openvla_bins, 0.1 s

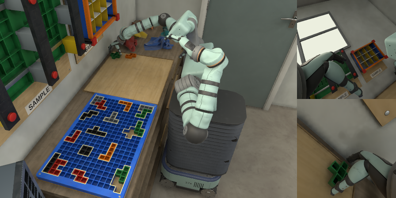R -258 -357 1812, -2 76 65, -93 -26 28, 81, tips 13 -10 104, 18 88 104, 3 89 106. L 110 -221 999, -53 3 85, 58 74 34, 81, tips 13 10 103, 18 -89 104, 3 -90 105. Base. Camera 954, 2 -76 -65

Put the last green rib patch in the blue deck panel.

128 130 130 128 128 128 240 128 131 128 128 125 128 128 126 128 128 128 128 128 128 128 255 128 128 128 128 128 128 128 128 128 128 128 128
